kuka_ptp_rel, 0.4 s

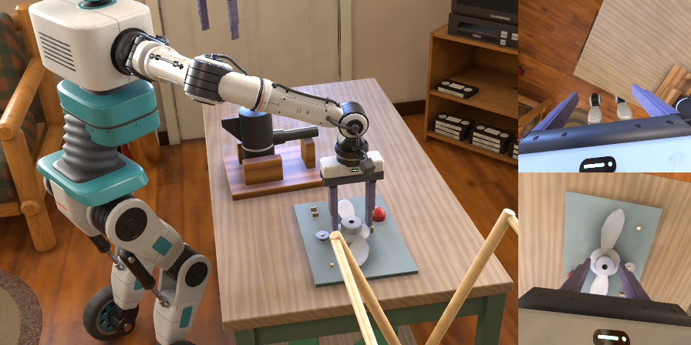R joints 52 107 -82 72 110 -67 -93, 205 -730 49, 0 0 -100, -82 58 0, 66. L joints 114 9 -91 80 113 -96 73, 441 -11 280, 0 0 -100, 0 -100 0, 128. Torso joints 328. Base. Camera -701 -1515 924, 54 66 -52, 74 -67 -8

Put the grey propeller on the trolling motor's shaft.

R: PTP_REL {A1 -0.01, A2 -0.06, A3 -0.04, A4 -0.08, A5 0.03, A6 0.01, A7 -0.03}
R: GRIP(45.5)
